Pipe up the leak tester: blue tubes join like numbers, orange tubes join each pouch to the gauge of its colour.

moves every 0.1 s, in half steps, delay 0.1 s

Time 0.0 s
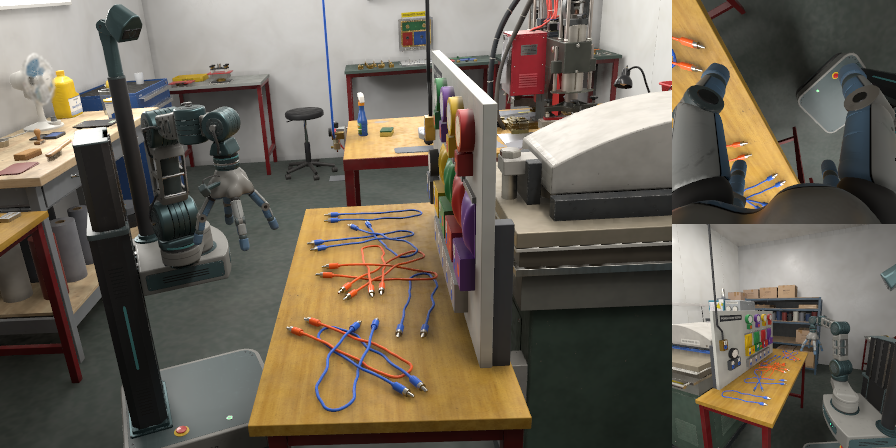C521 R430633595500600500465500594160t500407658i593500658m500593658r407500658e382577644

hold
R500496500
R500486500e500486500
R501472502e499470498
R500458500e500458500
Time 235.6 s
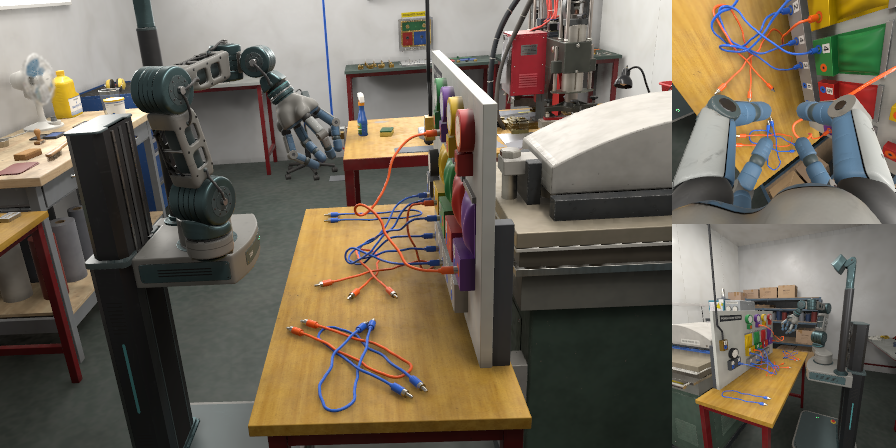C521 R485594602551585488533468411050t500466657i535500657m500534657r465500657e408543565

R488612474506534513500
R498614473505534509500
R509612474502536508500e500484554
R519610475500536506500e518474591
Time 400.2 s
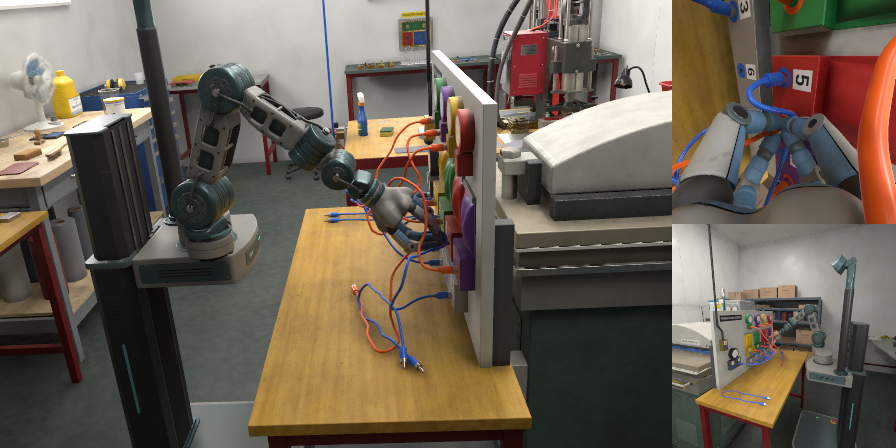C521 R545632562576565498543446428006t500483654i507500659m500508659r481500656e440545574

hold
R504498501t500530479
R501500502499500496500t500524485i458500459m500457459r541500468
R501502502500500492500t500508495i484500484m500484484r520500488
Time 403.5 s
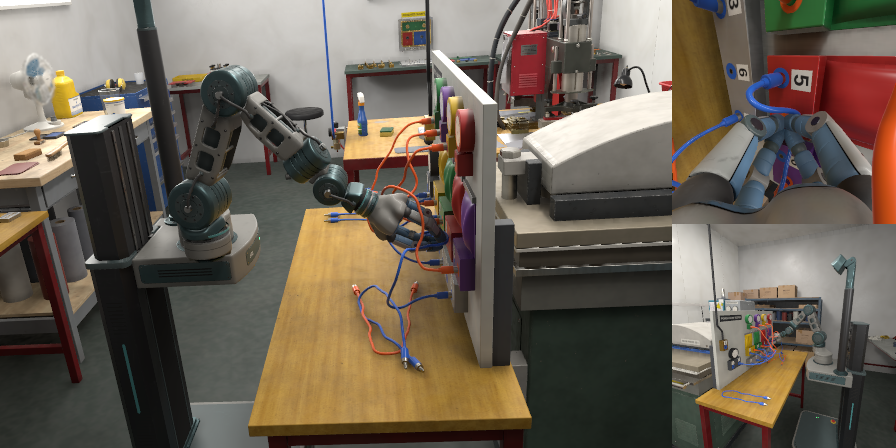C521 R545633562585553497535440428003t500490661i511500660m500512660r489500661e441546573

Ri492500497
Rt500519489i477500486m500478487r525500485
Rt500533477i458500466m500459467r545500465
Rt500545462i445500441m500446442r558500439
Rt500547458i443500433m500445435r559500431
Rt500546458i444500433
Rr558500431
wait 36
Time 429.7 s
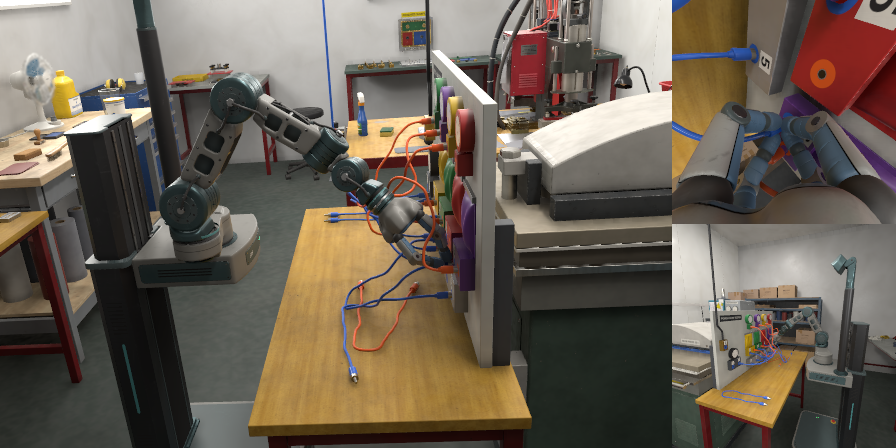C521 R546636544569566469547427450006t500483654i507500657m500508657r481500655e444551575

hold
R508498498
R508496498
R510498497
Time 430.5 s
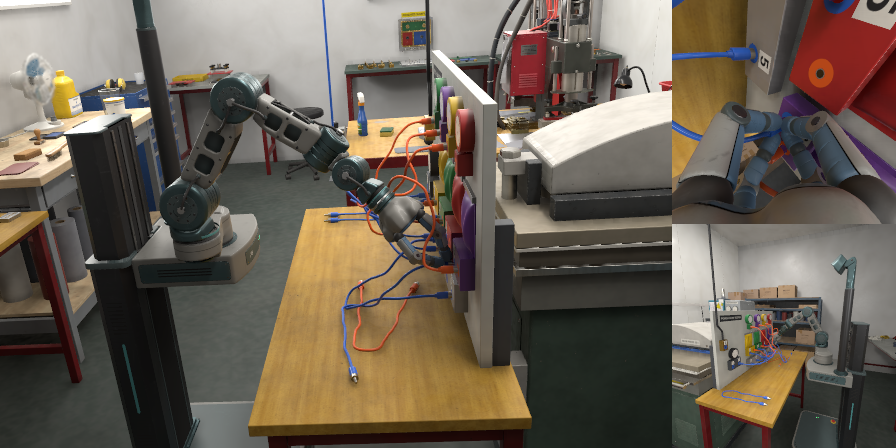C521 R546636544568566469547427450006t500483654i507500657m500508657r481500655e445551575

R520500496
R520500498
R522500497
R524500497
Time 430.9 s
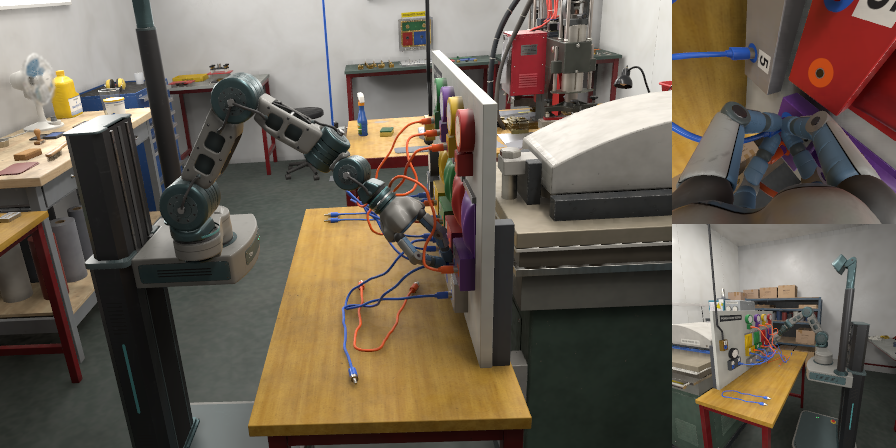C521 R546636544568566469547428450005t500484653i507500657m500508657r481500655e445551575

R524500497
hold
hold
R512502498499498496500t500525484i458500458m500458458r542500466
R502502499498496494500t500512494i478500481m500478481r526500484
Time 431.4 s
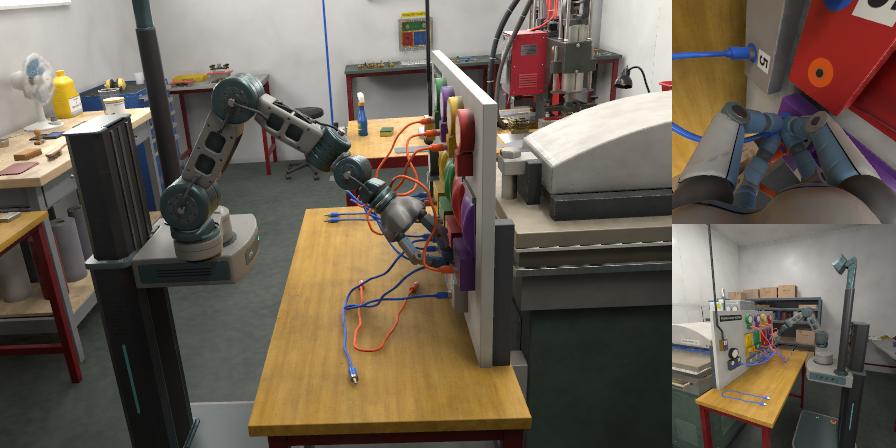C521 R546636544568566469547428450005t500484653i507500657m500508657r481500655e446551575

R497504499500496494500t500496502i507500497m500506497r503500498
R497504499500496492500t500490505i518500501m500517501r494500502
R497506499500496492500t500489505m500519502r494500502
R497508499500494492500t500490504m500519503r494500502
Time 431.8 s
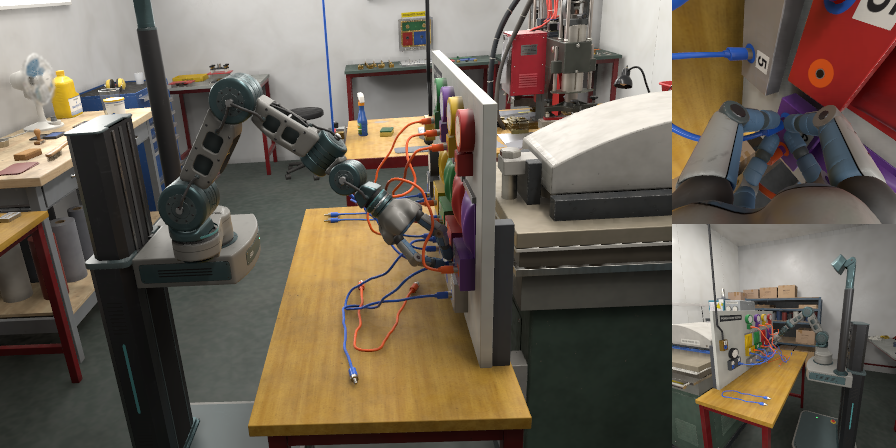C521 R546636544572562470545425451019t500478656i517500655m500516656r477500656e444551574

R498506501500494492500t500495502i508500502m500515502r495500502
R500502500500496492500t500500499i507500502m500513502r499500500
R503500501500496494500t500502499
Rt500503499i505500502m500509503
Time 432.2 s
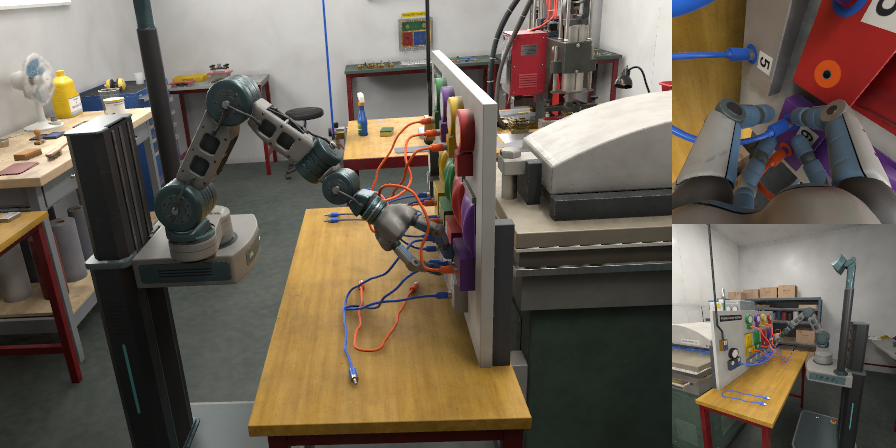C521 R545637544576558473542423453036t500472658i525500657m500527656r473500658e443551573

R504500501499498498500
Rm500507503
Rt500505500i496500501m500501502r505500500
Rt500505500i495500500m500499501
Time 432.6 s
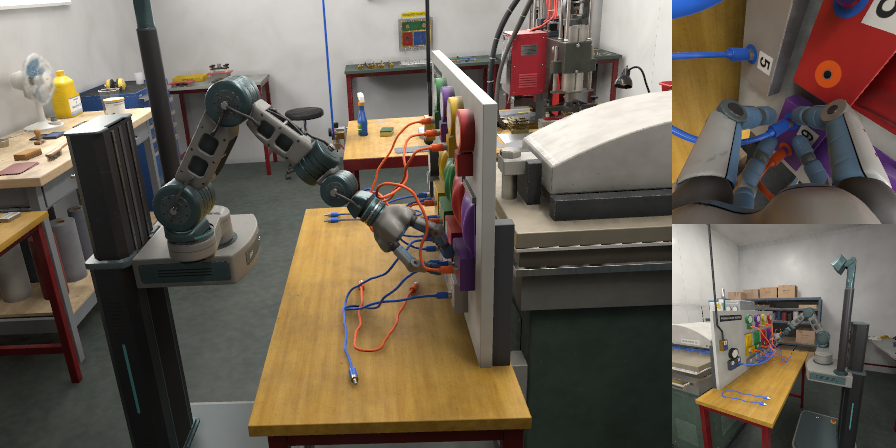C521 R545637544577557473542422454035t500474658i526500658m500528656r474500657e443552573

Rt500505500i495500500m500498501r505500500
R504500501t500500499i494500500m500497501r505500500
Rt500499500i494500500m500498501r501500500
Ri494500500m500497501
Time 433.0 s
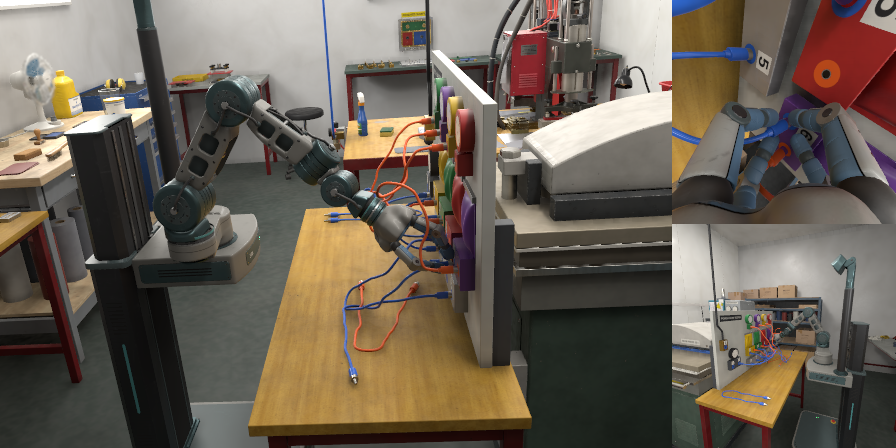C521 R545637544578557473542422454028t500477658i520500658m500524657r478500658e443552573

Ri494500500m500496501
Ri494500499r500500499
Ri494500499m500495500
Ri494500500m500495500
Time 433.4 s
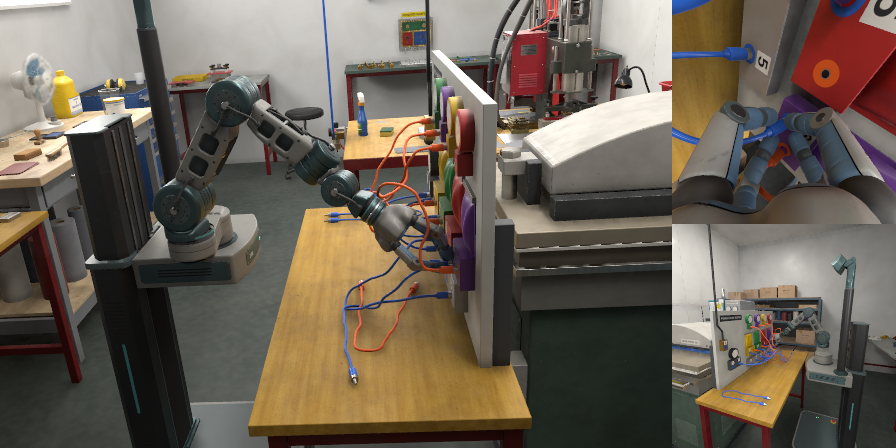C521 R545637544578557473542422454025t500476658i513500658m500520658r478500658e443552573

Rm500495500
Ri501500500m500495500
Rm500495500
Rm500495500r501500500
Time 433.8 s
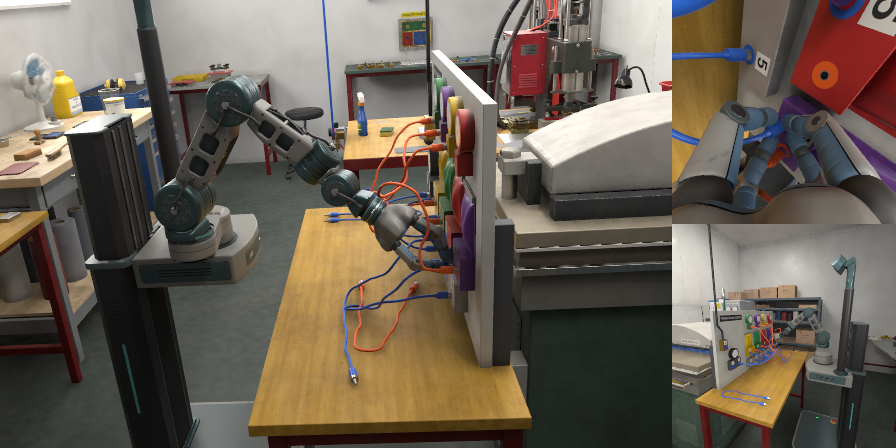C521 R546637544578557473542422454020t500476658i510500658m500515658r477500658e443552573

Rm500494500
Rm500494500
Rt500502499i499500499m500498498r501500499
Rt500518491i475500484m500475483r525500486
Rt500516493i478500487m500478486r522500489
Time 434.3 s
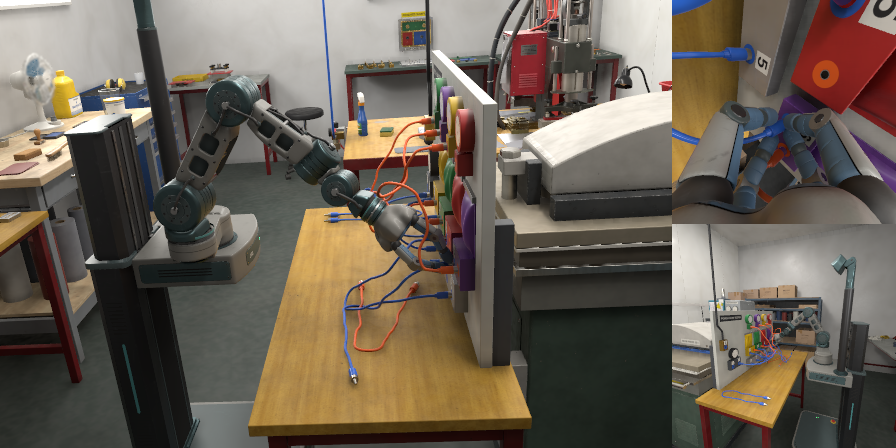C521 R545637544578557473542422454016t500477658i512500658m500511659r477500658e443552573

Rt500515493i479500487m500478486r521500489
Ri479500487m500478486r521500489
Rt500515492i478500486m500477485r522500488
Rt500516492i477500485m500476484r523500487
Ri476500484m500475483r524500486
Rt500517491i475500483m500474482r525500485
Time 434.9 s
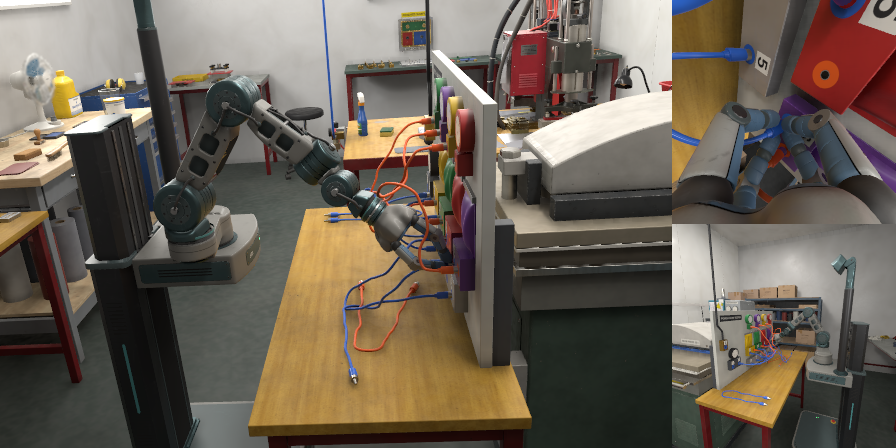C521 R546637544578557473542422454011t500480657i509500656m500510657r480500656e443552573

Rt500518491i474500483m500473482r526500485
Rt500518490i473500481m500472480r527500484
Rt500519490i472500481m500471480r528500484
Rt500520489i472500479m500470478r529500482
Ri471500479m500469478r530500482
Rt500521488i470500477m500468476r531500480
hold
R500502500503500501500t500522487i468500475m500467474r533500478
Rt500523487i467500475m500466474
Rt500523486i466500473m500465472r534500476
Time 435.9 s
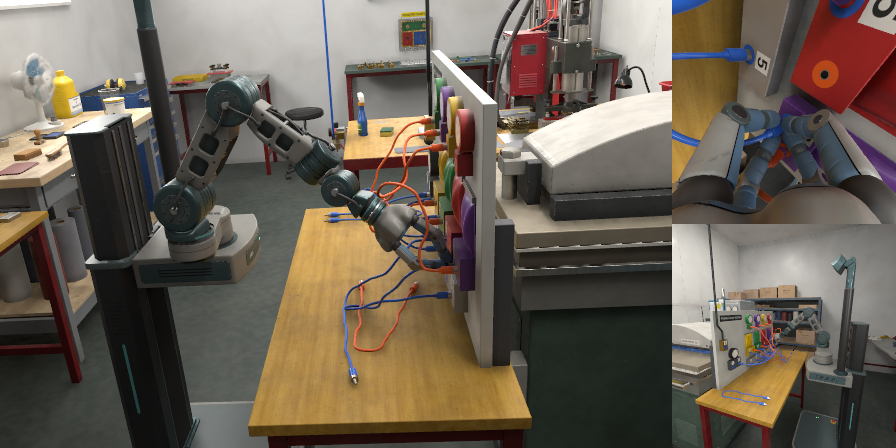C521 R546637544578557474542422453010t500480656i509500656m500509657r481500656e443552573

Rt500524486r535500476
Rt500525485i465500472m500463470r536500475
Ri464500471m500463469r537500474
Rt500523486i468500474m500467473r534500477
Rt500512494i486500489m500485488r519500489
Rt500499500i509500500m500508499r501500499
Rt500494501i517500502m500516501r494500501
Rt500493502m500518502r493500502
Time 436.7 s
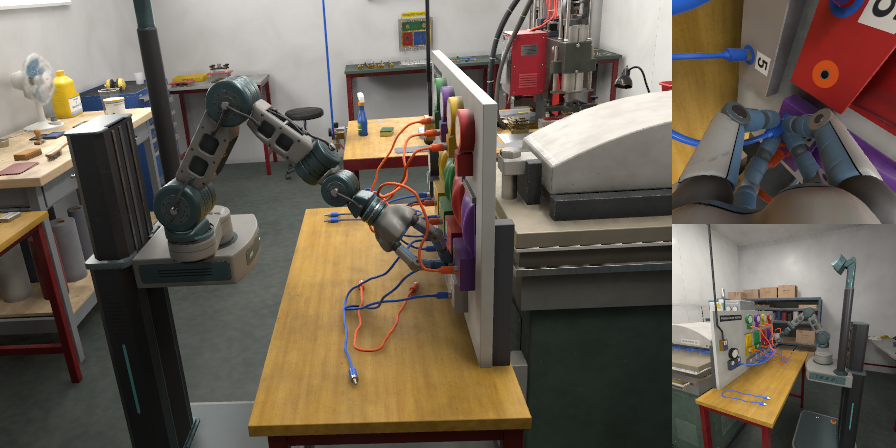C521 R545637544578557474542422453012t500480656i510500655m500511656r480500656e443552573

Rt500494501m500517502r493500501
Rt500498501m500512501r496500501
Ri504500500m500509501r499500500
R502498499t500501500m500508502r501500500
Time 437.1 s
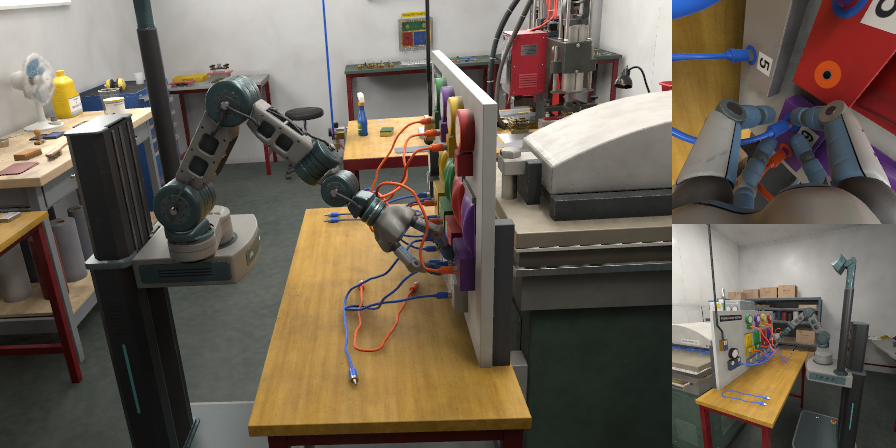C521 R545638544577558474542422453035t500473658i524500657m500526656r473500658e443552573

Rm500507502
R500498500
Ri500500501m500505503
hold
